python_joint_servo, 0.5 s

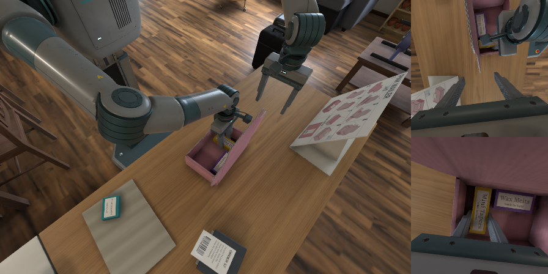R joints 82 5 -112 83 77 -66 85, 604 56 20, 11 0 -99, -1 -100 0, 43. L joints 104 26 -113 81 105 -75 -39, 698 171 232, 0 0 -100, -100 0 0, 87. Torso joints 778. Base. Camera 785 -344 740, -31 43 -85, 79 61 2
right.servo_j([1.424, 0.080, -1.958, 1.450, 1.342, -1.146, 1.479])
right.gripper.move(0.043)
left.servo_j([1.807, 0.459, -1.980, 1.421, 1.828, -1.307, -0.686])
left.gripper.move(0.087)
torso.move(0.778)
base.move(0.000, 0.000, 0.000)

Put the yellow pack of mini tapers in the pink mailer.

right.servo_j([1.424, 0.081, -1.958, 1.449, 1.343, -1.147, 1.477])
right.gripper.move(0.058)
